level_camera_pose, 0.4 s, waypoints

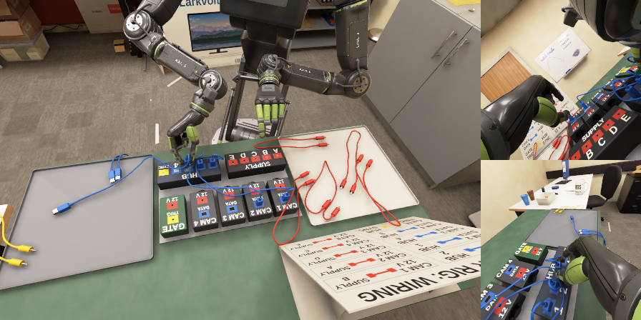R -128 533 360, 13 73 -67, -98 -1 -21, 3, tips 9 34 124, 16 59 125, 7 45 63, -10 43 56, -22 42 51. L 83 464 409, 3 67 -74, 16 73 67, 12, tips 15 -27 124, 15 -66 125, 6 -43 74, -10 -41 66, -21 -39 59. Base. Camera 625, 4 82 56, 100 -5 0
R468633340513573433402499479003t500500500i500500500m500500500r500500500l500500500 L521616352503567426516573567012t500500500i500500500m500500500r500500500l500500500 B500500500

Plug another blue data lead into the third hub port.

R468634340506585448402494479000t503510497i501490497r499499500 L521616352503567426516573567013r500500499l501501499
